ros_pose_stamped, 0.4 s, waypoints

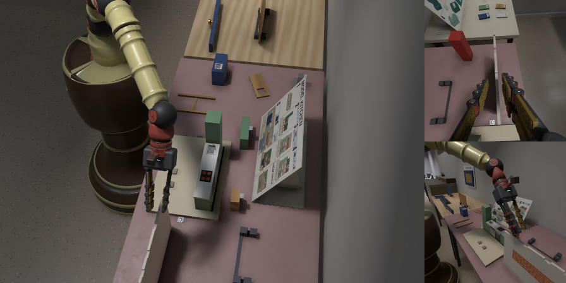R 290 -821 288, -12 -60 -79, -98 20 0, 30. Base. Camera 474 -1525 1511, -1 61 -79, 100 -2 -2
pose: {position: {x: 0.2900, y: -0.8213, z: 0.2881}, orientation: {x: 0.599, y: -0.732, z: 0.205, w: 0.250}}
gripper: {position: 0.0300}
base: {forward: 0.0000, left: 0.0000, turn_left: 0.000}

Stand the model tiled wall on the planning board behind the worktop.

pose: {position: {x: 0.2765, y: -0.8726, z: 0.2333}, orientation: {x: 0.597, y: -0.729, z: 0.212, w: 0.259}}
base: {forward: -0.0001, left: -0.0001, turn_left: 0.000}
